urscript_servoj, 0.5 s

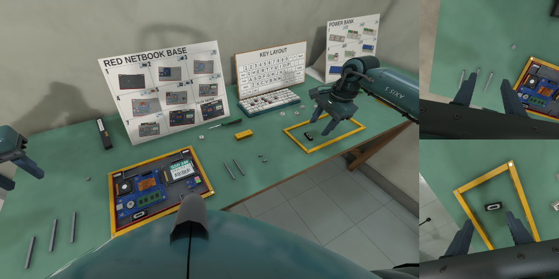R joints 70 61 -69 76 -99 90 96, 508 -439 892, 0 1 -100, 99 12 1, 57. L joints 118 91 -111 125 -87 96 60, 323 390 972, 0 0 -100, 44 -90 0, 43. Torso joints 375. Base. Head -5 48. Camera 108 -7 1301, 67 -6 -74, -9 -100 0
servoj([1.2228, 1.0606, -1.2078, 1.3208, -1.7359, 1.5768, 1.6829]) # right
rq_move(123) # right
servoj([2.0534, 1.5904, -1.9398, 2.1782, -1.5147, 1.6719, 1.0531]) # left
rq_move(155) # left
set_torso([0.375])
set_base([0.000, 0.000, 0.0000])
set_head([-0.0852, 0.8369])

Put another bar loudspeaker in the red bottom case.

servoj([1.2296, 1.0612, -1.2537, 1.3125, -1.7279, 1.5367, 1.6816]) # right
servoj([2.0540, 1.5900, -1.9391, 2.1777, -1.5139, 1.6731, 1.0531]) # left
